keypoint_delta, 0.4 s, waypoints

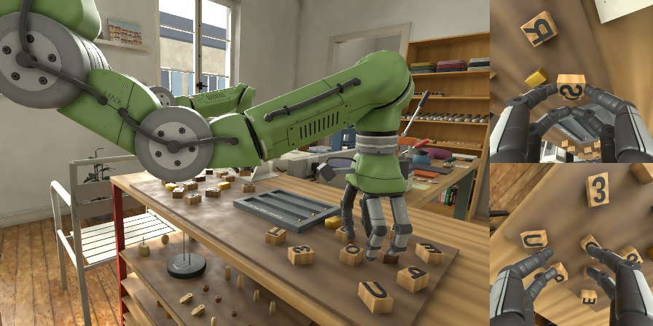R 218 213 422, 7 100 1, -8 0 100, 49, tips 18 -34 147, 18 31 147, -18 31 147, -18 -31 147. L 10 207 902, 6 95 -30, 98 0 20, 34, tips 18 24 147, 18 -26 147, -18 -7 141, -18 7 141. Base. Camera 285, 1 20 98, 100 -3 0

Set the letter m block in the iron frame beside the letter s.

R578503582490499496538499482t500503500i500500500m500500500r500500500 L536499399504500520544500499t500484495i500522493m500503499r500497499 B500500500
